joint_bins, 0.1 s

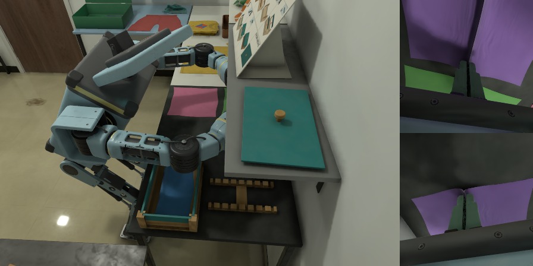R joints 123 11 -93 64 86 -83 -39, 638 -53 30, 10 0 -100, -99 -6 -10, 2. L joints 120 28 -89 78 -97 86 -36, 628 163 31, 10 1 -99, -99 -5 -10, 2. Torso joints 308. Base. Camera 558 -848 910, -12 71 -70, 99 14 -3

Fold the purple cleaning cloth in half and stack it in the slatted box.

131 136 128 148 119 133 141 3 130 134 127 145 118 125 140 3 128 128 128 128
